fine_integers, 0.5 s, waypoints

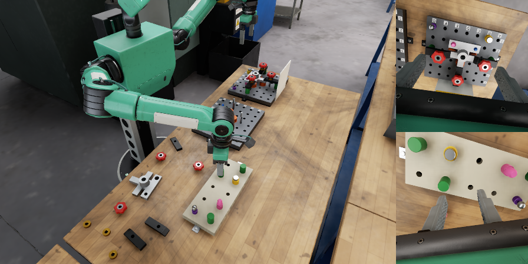R 729 -212 126, -1 0 -100, 56 -83 -1, 48. L 387 453 286, 0 -1 -100, -18 98 0, 110. Base. Camera 1070 -683 824, -50 54 -67, 75 66 -4
72928,-21195,12642,-30001,-9128,87,4774,38653,45310,28569,2824,-31262,82,11000,0,0,0

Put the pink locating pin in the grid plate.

78495,-29018,10038,-30038,-9130,42,4774,38673,45300,28561,2824,-31257,82,11000,5,-19,0
